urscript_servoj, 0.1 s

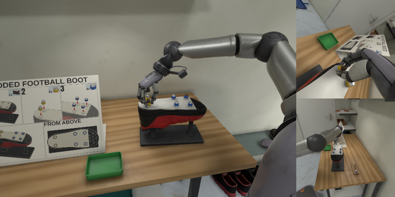R joints 127 48 54 94 -46 -51 -36, 525 -109 185, -1 -1 -100, 44 90 -1, 10, tips 13 28 104, 20 51 105, 5 51 105, -8 36 47. Torso joints 709. Base. Camera 101 303 510, 64 -61 -47, -70 -72 0
servoj([2.2115, 0.8358, 0.9455, 1.6360, -0.8045, -0.8902, -0.6304])
rq_move(222)
set_thumb([0.013, 0.028, 0.104])
set_index([0.020, 0.051, 0.105])
set_middle([0.005, 0.051, 0.105])
set_ring([-0.008, 0.036, 0.047])
set_torso([0.709])
set_base([0.000, 0.000, 0.0000])

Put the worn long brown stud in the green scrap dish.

servoj([2.0151, 0.7281, 1.1229, 1.3347, -0.6132, -1.2795, -1.2543])
rq_move(255)
set_thumb([0.014, 0.041, 0.100])
set_index([0.019, 0.044, 0.103])
set_middle([0.004, 0.043, 0.102])
set_ring([-0.008, 0.035, 0.047])
set_base([0.000, 0.000, -0.0002])
